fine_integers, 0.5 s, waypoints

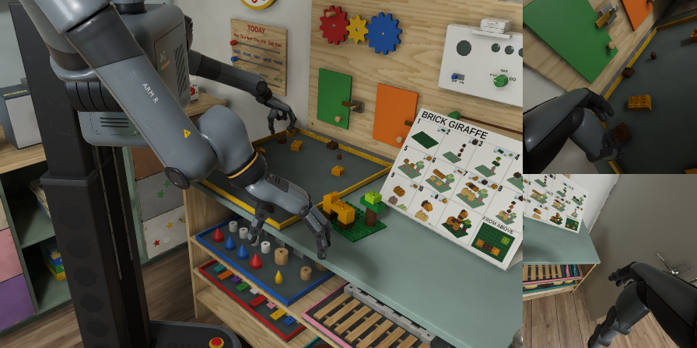R 395 -315 986, 0 0 -100, 100 0 0, 96, tips 17 -13 122, 29 106 123, 6 107 125, -18 107 121. L 305 713 759, 1 0 -100, -92 -40 -1, 51, tips 17 -13 123, 27 -80 125, 6 -80 124, -13 -40 67. Base. Camera 438 -987 1464, -11 88 -47, 99 12 -1
39526,-31478,98595,-22210,-22214,-1,9600,1683,-1272,12193,2906,10597,12349,560,10700,12461,-1797,10680,12108,30477,71327,75906,-26232,17166,-157,5064,1677,-1285,12342,2656,-8001,12477,560,-7996,12407,-1310,-4023,6671,0,0,0

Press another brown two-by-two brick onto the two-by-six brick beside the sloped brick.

39512,-31513,98586,-22208,-22214,2,9600,1682,-1267,12195,2905,10594,12350,560,10697,12462,-1797,10676,12109,30557,71370,75065,-26213,17141,-133,5070,1700,-1269,12337,2645,-8020,12478,560,-8046,12402,-1320,-4038,6629,8,1,-1
